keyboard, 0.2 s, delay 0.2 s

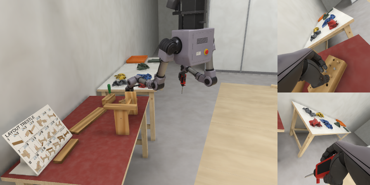R 430 620 2008, 0 100 0, -35 0 94, 31, tips -7 20 121, 22 62 123, 5 70 125, -14 78 122, -32 66 110. L -122 718 1878, -7 100 4, 25 6 -97, 16, tips 15 -31 124, 22 -62 125, 5 -62 125, -11 -40 66, -27 -38 60. Base. Camera 801, -2 34 94, 100 6 0

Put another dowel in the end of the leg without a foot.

R> x15 L> f11
